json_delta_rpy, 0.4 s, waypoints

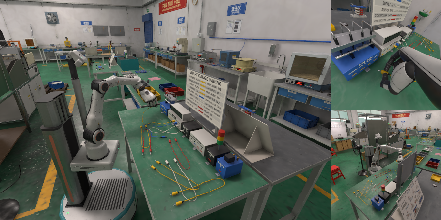R 494 425 910, 21 21 -95, 65 -76 -2, 0, tips 25 52 154, 27 79 157, 9 64 89, -15 61 79, -31 60 72. Base. Camera 540 -1045 1554, 4 91 -42, 100 -4 0

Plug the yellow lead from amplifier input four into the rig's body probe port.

{"arm": {"position": {"x": 36.2, "y": 2.4, "z": -46.9}, "rotation": {"roll": -0.4, "pitch": 0.2, "yaw": -21.2}, "thumb": {"thumb_x": 2.7, "thumb_y": 14.7, "thumb_z": -6.7}, "index": {"index_x": 1.7, "index_y": -14.6, "index_z": -8.0}, "middle": {"middle_x": 0.0, "middle_y": -0.6, "middle_z": 0.1}, "ring": {"ring_x": -0.3, "ring_y": 0.4, "ring_z": -0.2}, "little": {"little_x": 0.9, "little_y": -0.6, "little_z": 0.3}}}
